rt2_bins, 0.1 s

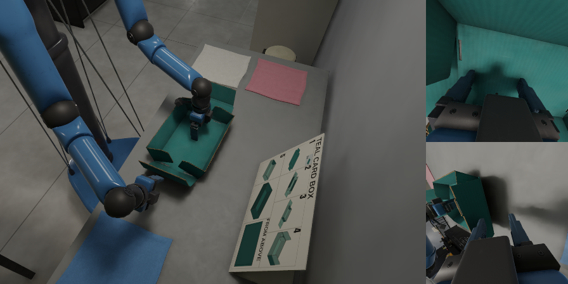R 452 -291 93, 4 64 -77, -5 -76 -64, 50. L 477 53 15, 0 0 -100, -7 -100 0, 94. Base. Camera 721 -658 934, -15 58 -80, 94 33 6

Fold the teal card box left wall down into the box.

0 128 129 128 128 128 128 119 128 128 128 128 128 128 1 128 128 128
